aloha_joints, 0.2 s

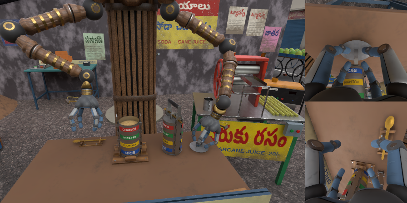R joints 62 77 -146 130 15 -64 -33, 439 -277 179, 35 -4 -93, -62 74 -26, 128, tips 0 -74 179, 74 -1 179, 0 74 179, -74 0 179. L joints 81 64 -134 88 87 -40 -122, 461 389 40, 2 -39 -92, 67 69 -27, 56, tips 0 38 179, 37 0 179, 0 -38 179, -38 0 179. Torso joints 626. Base. Camera 1343 -14 680, -92 11 -37, 11 99 0
[1.405, 1.124, -2.346, 1.542, 1.515, -0.705, -2.132, 0.29, 0.000, 0.038, 0.179, 0.037, 0.000, 0.179, 0.000, -0.038, 0.179, -0.038, 0.000, 0.179, 1.088, 1.352, -2.553, 2.261, 0.261, -1.125, -0.567, 0.65, 0.000, -0.074, 0.179, 0.074, -0.001, 0.179, 0.000, 0.074, 0.179, -0.074, 0.000, 0.179, 0.626, 0.000, 0.000, 0.000]

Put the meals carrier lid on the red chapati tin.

[1.406, 1.124, -2.347, 1.543, 1.512, -0.703, -2.129, 0.28, 0.000, 0.036, 0.179, 0.035, 0.000, 0.179, 0.000, -0.035, 0.179, -0.036, 0.000, 0.179, 1.088, 1.351, -2.554, 2.260, 0.260, -1.124, -0.567, 0.66, 0.000, -0.075, 0.178, 0.074, -0.001, 0.179, 0.000, 0.074, 0.179, -0.075, 0.000, 0.179, 0.627, 0.000, 0.000, 0.000]
